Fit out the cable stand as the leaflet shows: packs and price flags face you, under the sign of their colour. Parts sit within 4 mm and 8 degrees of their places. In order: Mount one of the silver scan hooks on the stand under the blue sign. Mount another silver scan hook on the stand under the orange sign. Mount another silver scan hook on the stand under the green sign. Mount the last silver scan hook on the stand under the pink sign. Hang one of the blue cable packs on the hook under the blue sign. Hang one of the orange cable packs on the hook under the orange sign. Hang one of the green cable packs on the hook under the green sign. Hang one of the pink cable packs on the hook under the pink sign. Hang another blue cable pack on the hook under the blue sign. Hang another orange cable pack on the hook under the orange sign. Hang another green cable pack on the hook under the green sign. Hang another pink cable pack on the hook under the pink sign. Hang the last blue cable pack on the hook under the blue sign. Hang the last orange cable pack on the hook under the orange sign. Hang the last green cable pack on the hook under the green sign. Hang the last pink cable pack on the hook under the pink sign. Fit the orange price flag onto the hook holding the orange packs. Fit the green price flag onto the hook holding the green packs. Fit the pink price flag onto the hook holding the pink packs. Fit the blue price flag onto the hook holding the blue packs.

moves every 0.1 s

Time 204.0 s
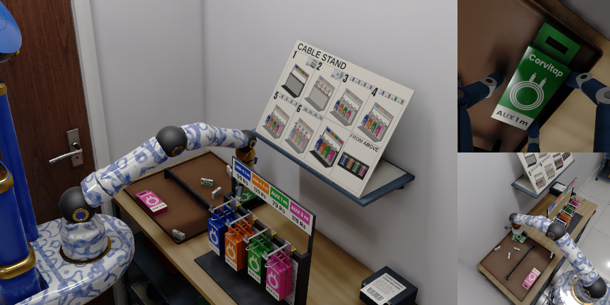C532 R516815667500600500561500421092t500446647i547527646m453527646e458722617

hold
hold
R500500500t500502500i497499500m503499500
Rt500508500i495498500m505497500
Rt500510500
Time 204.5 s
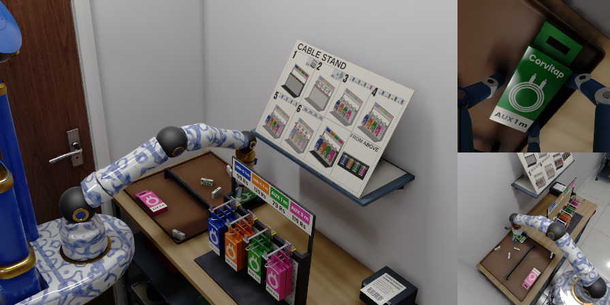C532 R516816666500600500562500421085t500450647i544526646m456526646e458722617

Rt500504500i496497500m504497500
Ri496497500m504497500
Ri496497500m500500501
Rt500503499i499499500m502499500
Rt500507499i494496499m507496499
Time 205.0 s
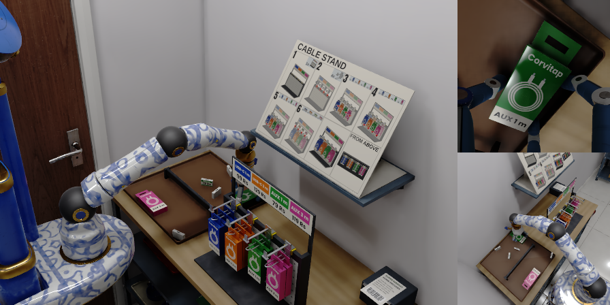C532 R516816667500600500562500421079t500452647i540524647m458524647e458722617

Rt500512498i488493498m513492498
Rt500513498i486491497m514491497
R500497500t500515498i488490498m511491498
R500486500t500517497i493490498m507491498e499496496
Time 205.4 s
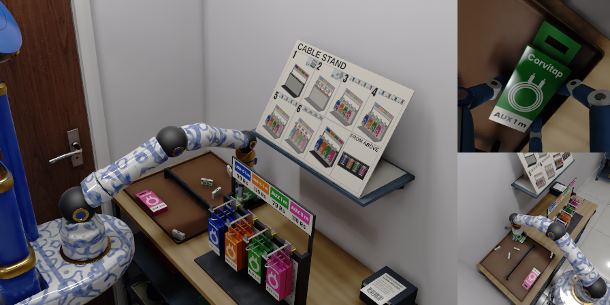C532 R516815667500600500562500421065t500454646i530522645m469522645e458722617

R500475500t500515498i497490499m503491499e497491495
R500472499i499490499m501490499e495489497
R499474500e495490498
R499485500i499489499m501489499
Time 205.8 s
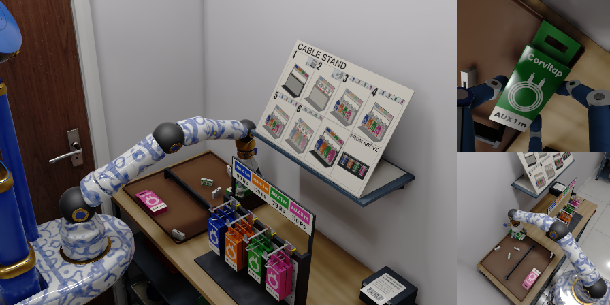C532 R516803666500600500562500421064t500454647i530521645m469521645e456718615

R500495500
Ri500489499m500490499
hold
Rt500516497i501488498m499490499
Re494497509
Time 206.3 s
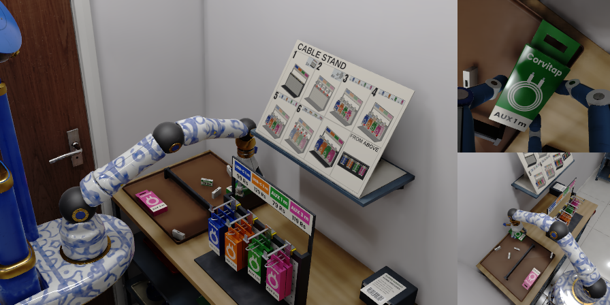C532 R516803666500600500562500421064t500453647i531521646m469520645e456718615

Rm498490499e488495518
R499499501e487495521
R500499501e487497521
Re487499522
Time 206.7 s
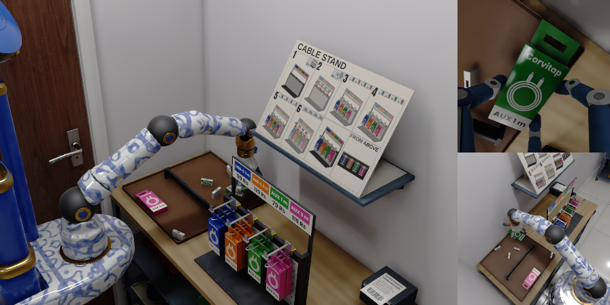C532 R516803666500600500561500421065t500452647i531520645m469520645e450716624

Ri501490499e487501522
R499499500e487503522
Re487505522
R499500501e488507522
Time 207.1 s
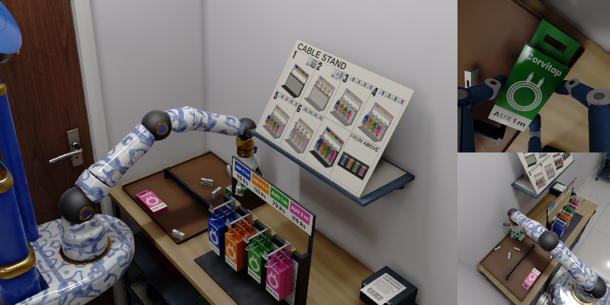C532 R516803666500600500561500421065t500452647i531520645m469520645e445717633

Re489509522
Re489512522
R499500500e491514522
Re490516522
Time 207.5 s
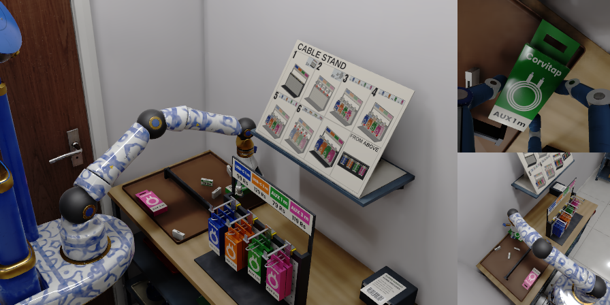C532 R516803667500600500561500421065t500452647i531520645m469520645e440722643

Re491520522
R500500500500499501500e493524519
R499501500e494525517
R496497497500501499500e489514515
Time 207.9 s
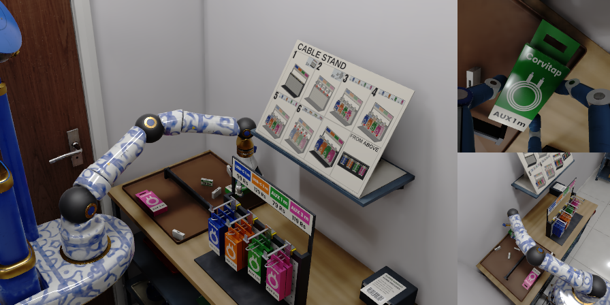C532 R516803666500600500562500421065t500452647i531520645m469520645e436731651

R487486487501503496500e473490513
R477475475502504493500
R469469467501505491500
R467467463500506490500
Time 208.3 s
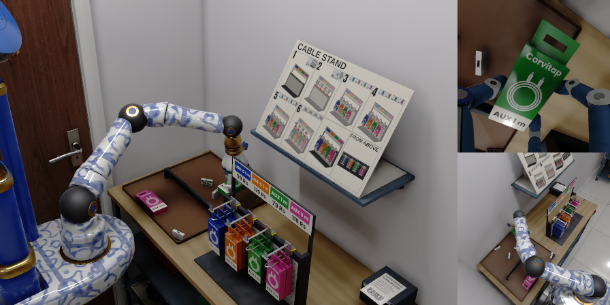C532 R507794657510599503557497418065t500452647i531520645m469520645e420721656

R468468462500507490500e449468499
R468469462499508490500e450475497
R469469461498508489500e450478494
R469470459498508489500e450482492
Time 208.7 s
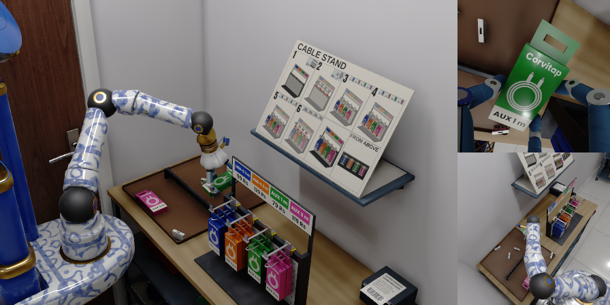C532 R494779641528596502546488412065t500452647i531520645m469520645e397708654

R470471458498508488500e452489493
R473471458497509488500e454497496
R474472456496510487500e457505499
R477472454496511485500
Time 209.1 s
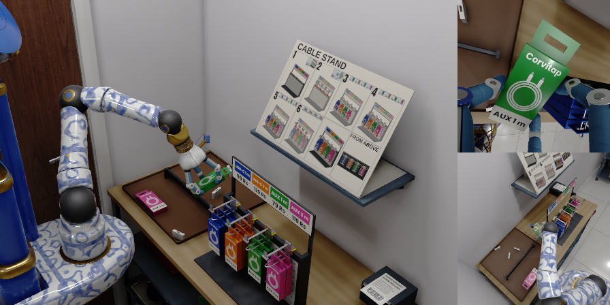C532 R482766622546589495531479407065t500452647i531520645m469520645e377705651

R481472453495511484500
R485472452495512484500
R491473450494513483500
R498474449494514483500
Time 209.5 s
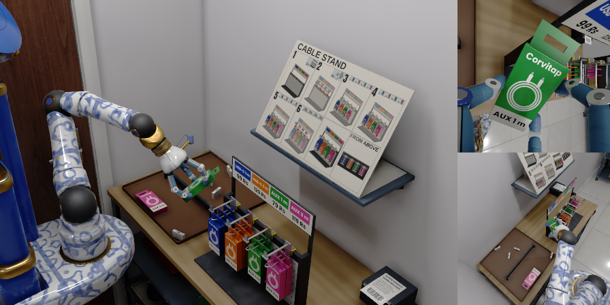C532 R476753601565574482508469405065t500452647i531520645m469520645e365710652

R506476449494514483500
R513478449495512484500e517495501
R518482449496510486500e523481491
R522486450498507487500e520463472
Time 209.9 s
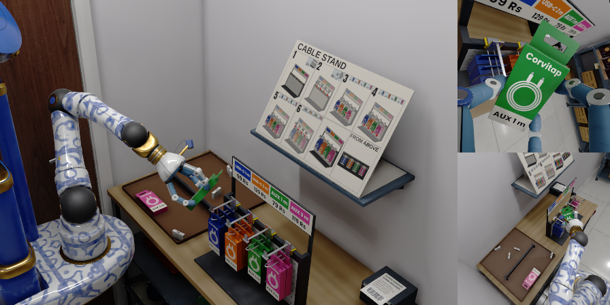C532 R481743579576556466485465408065t500452647i531520645m469520645e371707651

R524491451500503488500e513446445
R523499451502500490500e521450441
R521508451504495492500e544466457
R520512454506490491500e555473456
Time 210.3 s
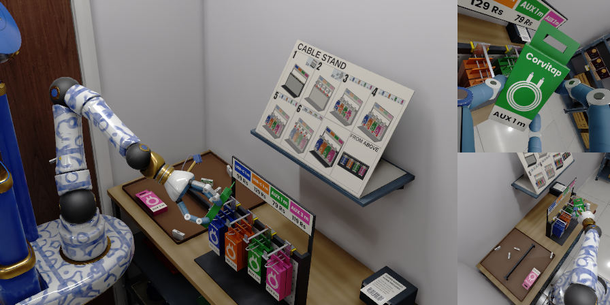C532 R491743558583547469481472406065t500452647i531520645m469520645e383687629

R516517458507486489500e552473438
R510523461508484489500e536474408
R507525469508483489500e507481381
R504524478508483489500e480498368
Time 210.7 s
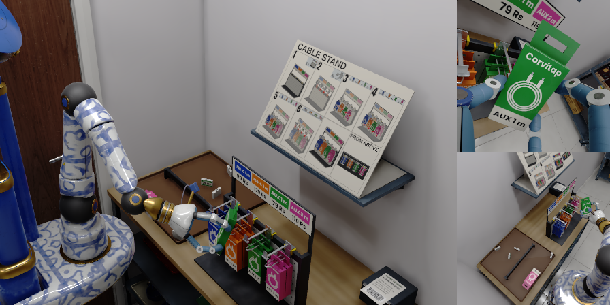C532 R497752543593536494499485401065t500452647i531520645m469520645e397676591

R503524484508484490500e470519373
R505530488508483492500e477538383
R508539493508480491500e488557390
R510547497509478490500
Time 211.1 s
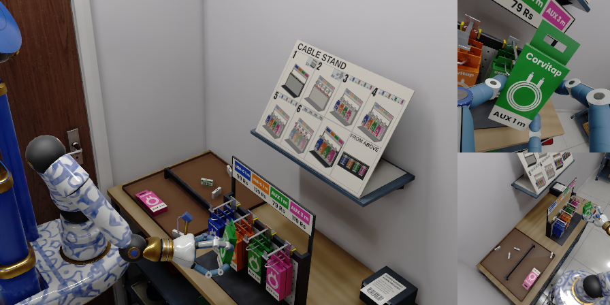C532 R500765539595521523524496403065t500452647i531520645m469520645e388691539

R515552504509477490500e507589413
R520553510508477490500e516596431
R521546512506481491500
R519536513504486493500
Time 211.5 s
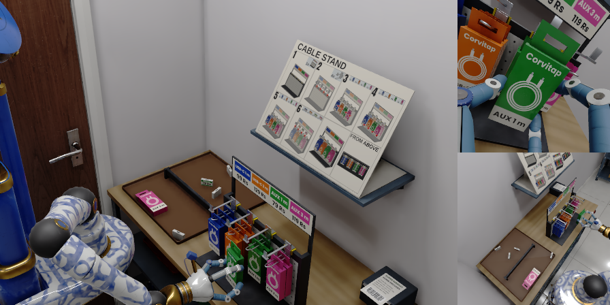C532 R507785543584501554554501416065t500452647i531520645m469520645e395729510

R511520509502492496500
R504507503
hold
hold
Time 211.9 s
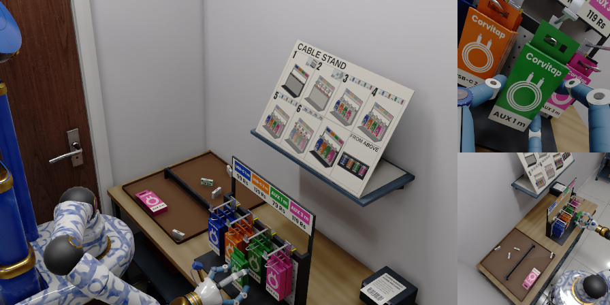C532 R510791545580497560560500420065t500452647i531520645m469520645e401737508

hold
hold
R499499499
hold
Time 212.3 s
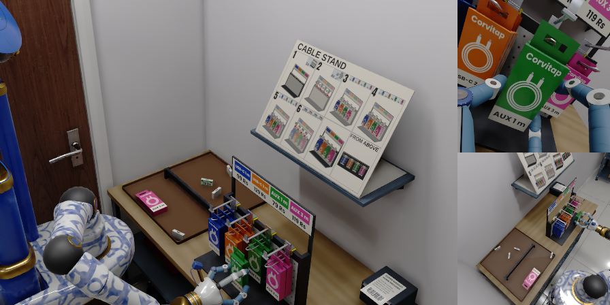C532 R510790545580497559559500419065t500452647i531520645m469520645e400737508

hold
hold
R505497504500500501500
R510496507
R510497507
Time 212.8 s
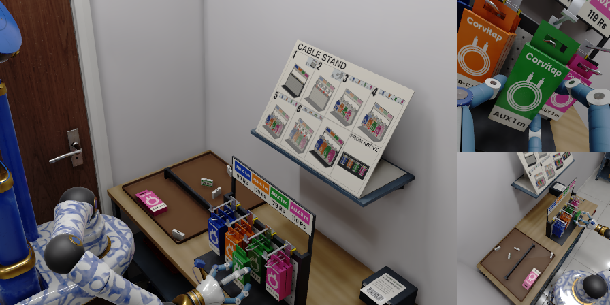C532 R512790547580498559559501420065t500452647i531520645m469520645e402736508

R508499506
R507500506
R508500506e509499502
R509502506e511501502
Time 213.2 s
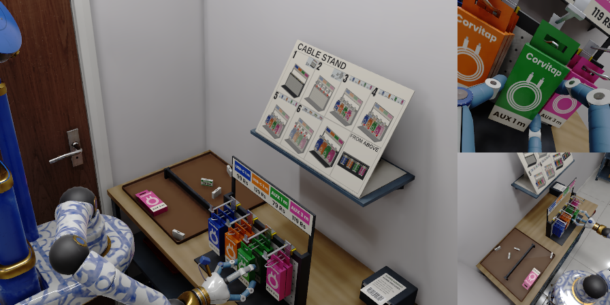C532 R516789549580498559559501420065t500452647i531520645m469520645e405737508

R510504507e509506500
R506503505
hold
hold
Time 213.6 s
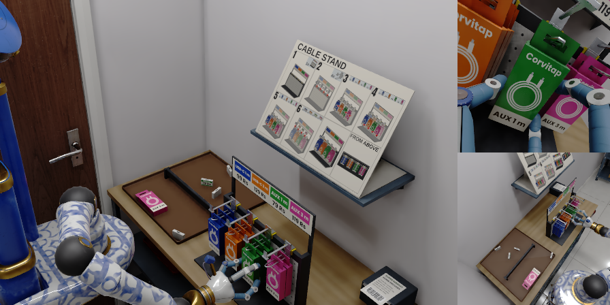C532 R518791551580498559559501420065t500452647i531520645m469520645e407738508

hold
R500500500500499500500t500513498i501493500m499493500
Rt500504500i500498500m500498500
Rt500499500i501500500m499500500
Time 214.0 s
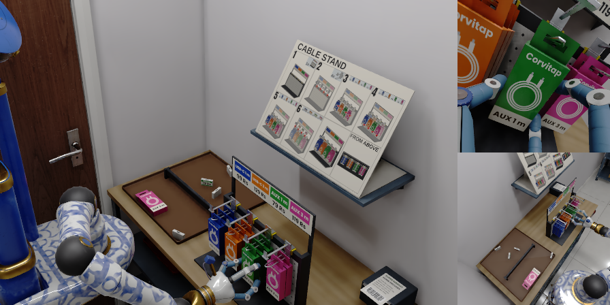C532 R518791551580498560560501420066t500451647i530520645m469521646e407738509

Rt500499500i501500500m499500500
Rt500499500i503500500m498501500
Rt500499500i503501500m497501500
Rt500495500i508503500m492503500
Rt500494500i513505501m488505501
Rt500496500i511504501m490504501
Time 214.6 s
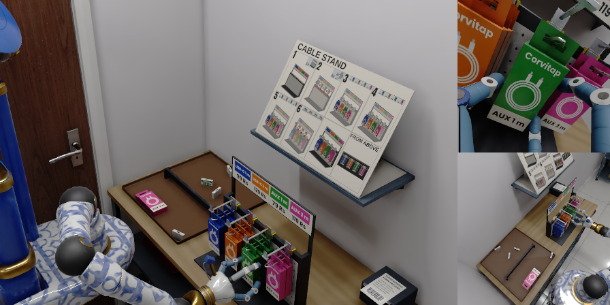C532 R518791551580498560560501420080t500446647i538523646m462524646e407738509

Rt500501500m494502501
R493500495t500503500m498500500
R481500486t500502500i502501500m497501500
R472495489496497497500i503501500m497501500
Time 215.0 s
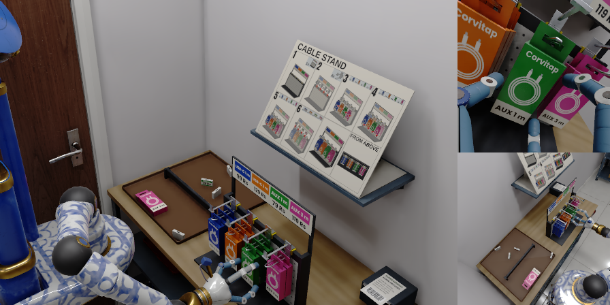C532 R514791548580498560560501420088t500446647i544526646m456526647e404737508

R468490502489493491500
R467485515483490486500e484481504
R465482523480487483500
R465480527478485482500
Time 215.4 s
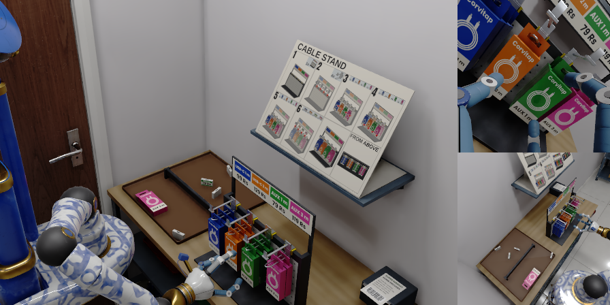C532 R500785553571499570567472431091t500446647i547527646m454527647e396730509

R465480528478485481500
R465480529478484481500e487473513
R466480529478484481500e489470516
R467481530479483481500e488472517
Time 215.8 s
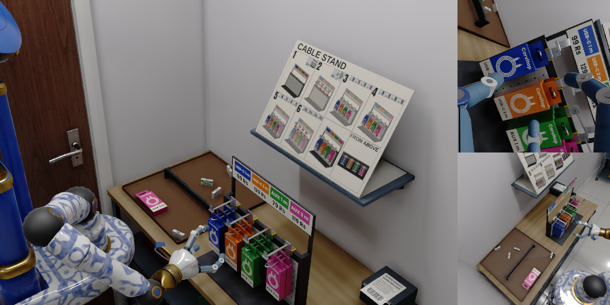C532 R484777566555507583565434462091t500446647i547527646m454527647e389718515

R468482530480483481500e488473518
R470483530480483480500e490473520
R470484531480482480500
R472486531481481481500
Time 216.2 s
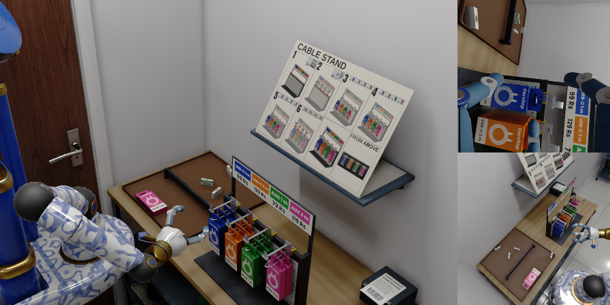C532 R470770579538520590547412500091t500446647i547527646m454527647e383706524

R474487531482480481500
R476489531482480482500e495476525
R477491531482480482500e496476527
R479493531483479482500e496480526
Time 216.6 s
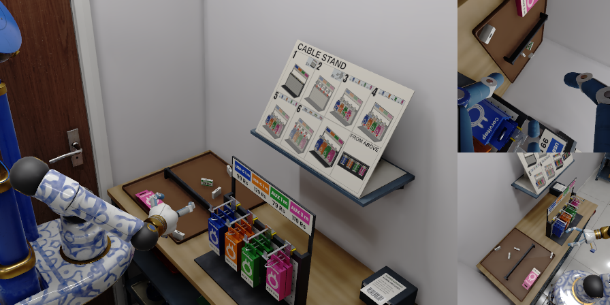C532 R458766592520538590516408536091t500446647i547527646m454527647e380695535

R481495530484478483500e497484524
R483497531485478483500e498486521
R484499531485478484500e498488518
R485500530485477484500
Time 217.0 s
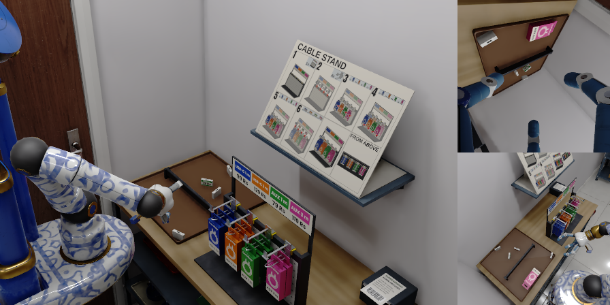C532 R450765606503557582478420556091t500446647i547527646m454527647e378688545

R486502530485477484500
R486504531485477485500
R486506531485476486500
R487508531486476486500
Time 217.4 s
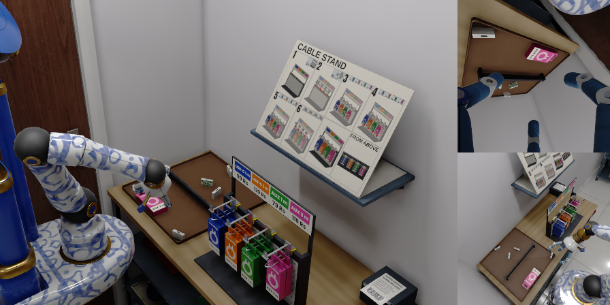C532 R443768618491576565440444558091t500446647i547527646m454527647e380685552

R488509530487476486500
R488511530487475486500
R489514530487475487500
R489516530487475487500
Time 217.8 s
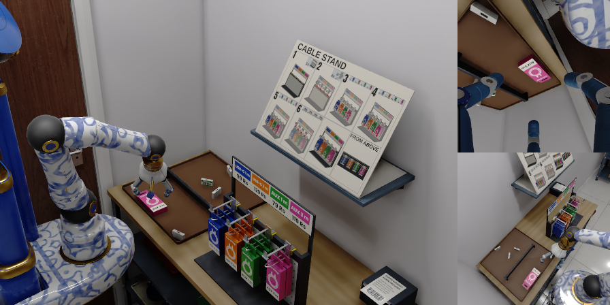C532 R437774631488590543412470538091t500446647i547527646m454527647e387681561

R489518530488474487500
R490520529489473488500
R490522528490473489500
R491524527490472490500
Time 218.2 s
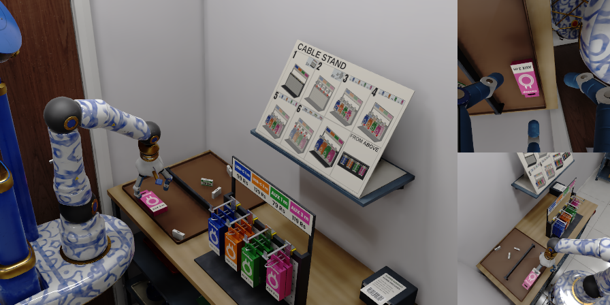C532 R433783643492597521400491502091t500446647i547527646m454527647e393677579

R492526526491472491500
R494528526492472492500
R495530524493471493500
R496530521494473495500
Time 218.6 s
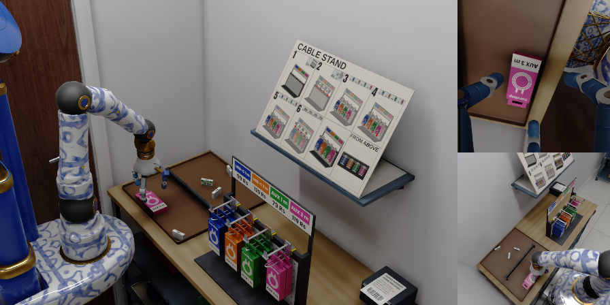C532 R430796653498600505409500459091t500446647i547527646m454527647e394678603

R498528517495477497500
R500520511497485499500
R501509504
R501501500501499500500
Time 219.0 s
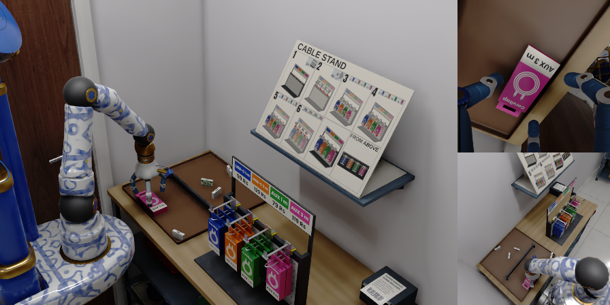C532 R429804658500600499421499439091t500446647i547527646m454527647e394681616

hold
hold
R499506500
R497515500500501500500e505504510
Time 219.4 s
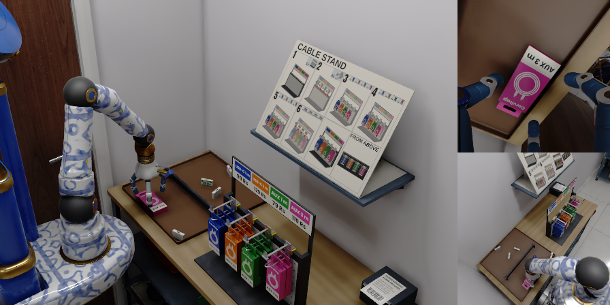C532 R429805658500600500421500438091t500446647i547527646m454527647e395681617

R497518500e508505512
R499515500500501500500e507504509
R500509500e505503506
R500505500e504501502
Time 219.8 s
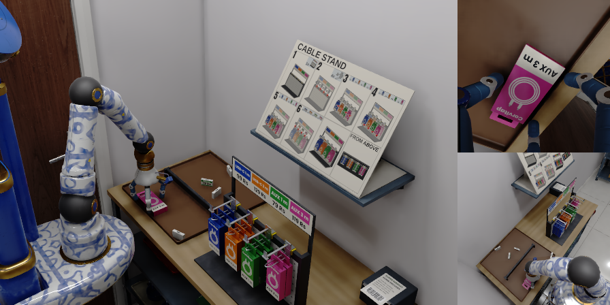C532 R429812658500600500420500440091t500446647i547527646m454527647e397683621

R502502502e505501501
R506501504e506502502
R509500506e507503504
R509500507e507503504
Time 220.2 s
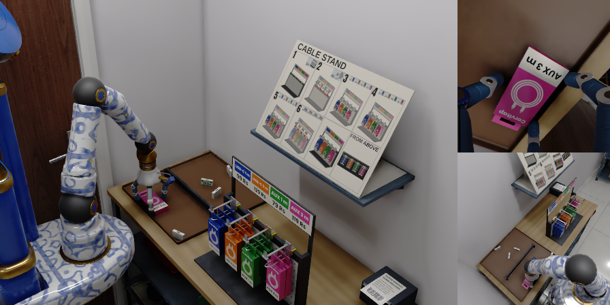C532 R431812660500600500420500439091t500446647i547527646m454527647e400684622

R507501505e506502502
R503502502e505501501
R500503500e504501501
R499505499e504501501
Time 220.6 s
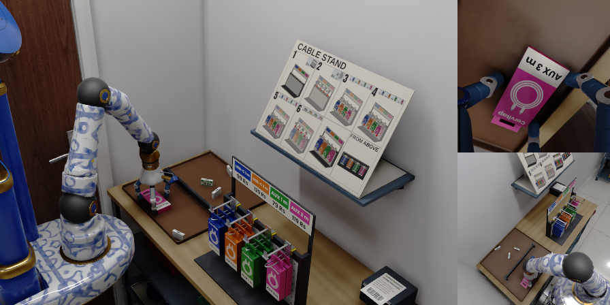C532 R432813661500600500420500439091t500446647i547527646m454527647e402685623

R499505499e503501501
Re502500500
hold
Ri499500500
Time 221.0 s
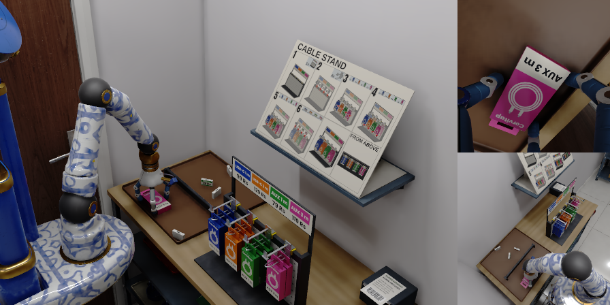C532 R432815661500600500420500439091t500446647i547527646m454527647e403685623

Rt500505500i495498500m504498500
hold
Ri495497500m504498500
Rt500505500i496497500m504498500
Rt500505500i496497500m504497500
